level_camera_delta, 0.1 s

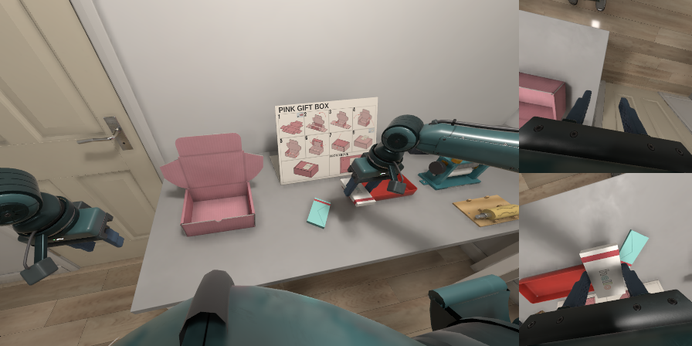R 288 414 369, -4 99 13, -98 -1 -17, 54. L -347 402 200, -2 98 17, -99 1 -16, 50. Base. Head -11 43. Camera 555, 0 68 73, 100 0 0

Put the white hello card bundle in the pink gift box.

R447491504500500500496 L500500500 B500500500
